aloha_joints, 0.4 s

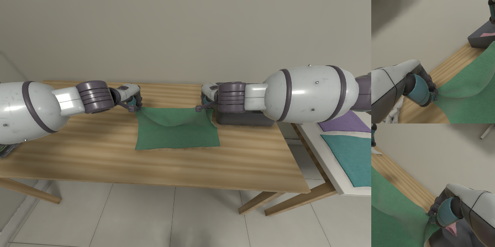R joints 117 49 -105 125 26 -67 85, 709 -98 954, 28 0 -96, 95 16 28, 0, tips 20 49 154, 30 64 154, 5 64 156. L joints 102 65 -88 126 30 -58 67, 708 224 953, 27 1 -96, -95 17 -27, 0, tips 20 -46 153, 29 -56 153, 6 -64 154. Torso joints 443. Base. Head 0 49. Camera 212 0 1395, 66 0 -75, 0 -100 0
[1.782, 1.136, -1.534, 2.192, 0.516, -1.019, 1.168, 0.00, 0.020, -0.046, 0.153, 0.029, -0.056, 0.153, 0.006, -0.064, 0.154, 2.035, 0.855, -1.829, 2.187, 0.461, -1.172, 1.478, 0.00, 0.020, 0.049, 0.154, 0.030, 0.064, 0.154, 0.005, 0.064, 0.156, 0.443, 0.000, 0.000, 0.000, -0.001, 0.851]

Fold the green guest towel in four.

[1.692, 1.105, -1.528, 2.127, 0.297, -0.946, 1.258, 0.00, 0.025, -0.074, 0.142, 0.028, -0.042, 0.146, 0.007, -0.053, 0.149, 1.967, 0.832, -1.853, 2.123, 0.260, -1.139, 1.545, 0.00, 0.024, 0.080, 0.141, 0.029, 0.047, 0.146, 0.007, 0.052, 0.150, 0.442, 0.000, 0.000, 0.000, -0.002, 0.851]
